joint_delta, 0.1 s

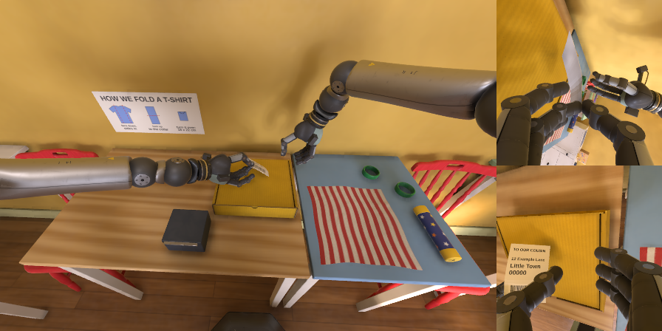R joints 108 28 -118 74 -58 34 -127, 649 -140 160, 0 35 -94, -1 -94 -35, 40, tips 0 -30 145, 23 27 147, 0 28 146, -23 28 146. L joints 88 53 -114 117 0 -7 -94, 572 14 172, 47 -80 -38, 28 -28 92, 0, tips 0 11 145, 23 -21 146, 0 -3 143, -23 -21 146. Torso joints 685. Base. Head 2 46. Camera 136 3 632, 69 2 -72, 3 -100 0

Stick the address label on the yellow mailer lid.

R500500500500500500500501t500500500i500500500m500500500r500500500 L505495501499489495507500t500497499i500499500m500505497r500500500 B500500500 E500500
